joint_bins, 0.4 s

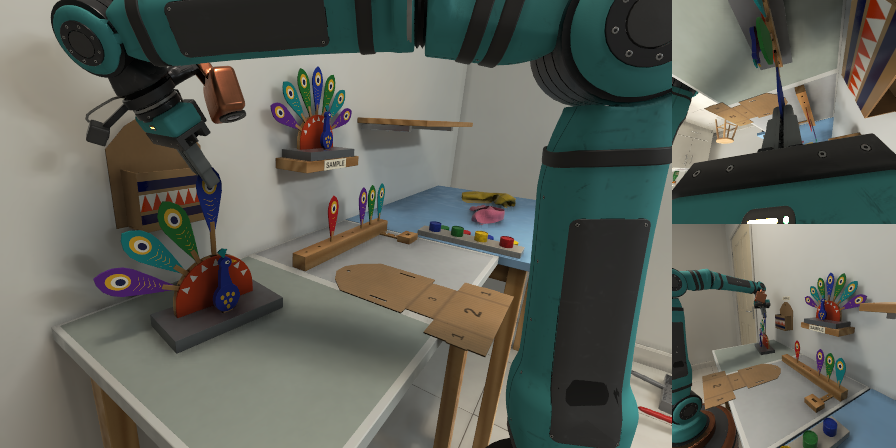R joints -24 0 95 -28 102 120, 590 121 1046, -7 -52 -85, 99 -14 0, 3. Camera 98 458 1150, 55 -78 -29, -81 -59 4

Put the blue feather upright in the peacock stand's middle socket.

128 128 136 129 121 132 0
